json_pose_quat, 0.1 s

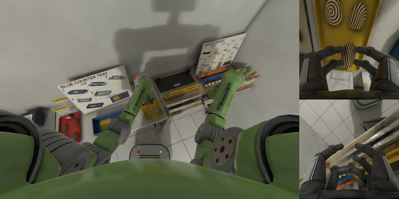R 429 -400 160, 0 1 -100, 26 97 0, 26, tips 18 -21 146, 18 22 146, -18 17 145, -18 22 97. L 487 25 56, 0 0 -100, -48 88 0, 24, tips 19 22 130, 18 -19 130, -18 -17 130, -18 20 130. Base. Head 0 62. Camera 99 -2 823, 47 0 -88, 0 -100 0
{"right": {"position": [0.429, -0.400, 0.160], "rotation": [0.001, -0.132, -0.991, -0.003], "gripper": 0.026, "thumb": [0.018, -0.021, 0.146], "index": [0.018, 0.022, 0.146], "middle": [-0.018, 0.017, 0.145], "ring": [-0.018, 0.022, 0.097]}, "left": {"position": [0.487, 0.025, 0.056], "rotation": [0.002, -0.248, 0.969, 0.000], "gripper": 0.024, "thumb": [0.019, 0.022, 0.130], "index": [0.018, -0.019, 0.130], "middle": [-0.018, -0.017, 0.130], "ring": [-0.018, 0.020, 0.130]}, "base": [0.000, 0.000, 0.000], "head": [0.001, 1.079]}

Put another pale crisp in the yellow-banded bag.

{"right": {"rotation": [0.001, -0.132, -0.991, -0.002], "gripper": 0.027, "thumb": [0.018, -0.020, 0.146], "index": [0.018, 0.021, 0.147], "middle": [-0.017, 0.016, 0.144]}, "left": {"position": [0.485, 0.056, 0.103], "rotation": [0.001, -0.235, 0.972, 0.001], "gripper": 0.022, "thumb": [0.019, 0.020, 0.129], "index": [0.018, -0.017, 0.130], "middle": [-0.018, -0.016, 0.129], "ring": [-0.018, 0.017, 0.129]}}
